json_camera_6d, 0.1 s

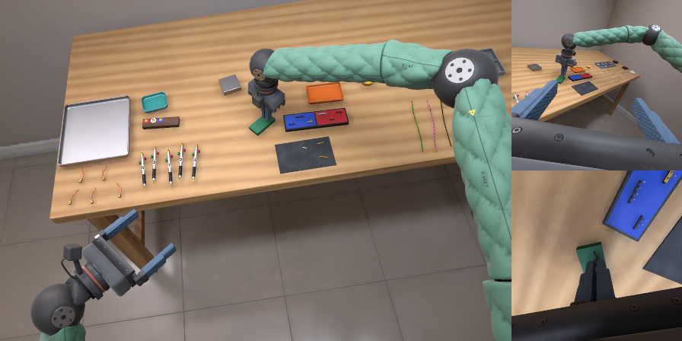R 35 -173 1308, 4 54 84, 70 59 -40, 4. L -212 125 841, 68 -59 44, 73 50 -46, 110. Camera 1089, -7 -50 -86
{"right": {"position": [0.035, -0.173, 1.308], "rotation": [0.713, -0.606, 0.352, 0.700, 0.588, -0.405], "gripper": 0.004}, "left": {"position": [-0.212, 0.125, 0.841], "rotation": [-0.048, -0.632, -0.773, 0.732, 0.505, -0.458], "gripper": 0.110}}

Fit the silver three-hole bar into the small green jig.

{"right": {"position": [0.035, -0.173, 1.310], "rotation": [0.713, -0.606, 0.352, 0.700, 0.588, -0.405], "gripper": 0.005}, "left": {"position": [-0.212, 0.125, 0.841], "rotation": [-0.047, -0.632, -0.773, 0.733, 0.504, -0.457], "gripper": 0.110}}
